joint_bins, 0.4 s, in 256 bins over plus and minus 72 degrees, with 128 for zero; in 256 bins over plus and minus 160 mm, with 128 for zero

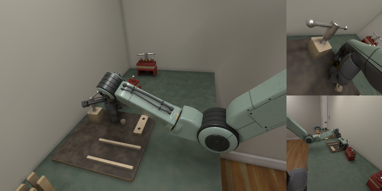R joints 4 33 80 -30 -88 48, 746 -144 833, 1 -3 -100, 53 -85 3, 12, tips 23 34 129, 24 77 131, 8 52 81, -13 49 73. Torso joints 567. Base. Camera 398 342 1302, 31 -78 -54, -94 -32 -9

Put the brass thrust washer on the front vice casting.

131 130 136 132 122 117 0 128 124 129 127 132 130 128 129 125 128 129 125 128 128 128 128
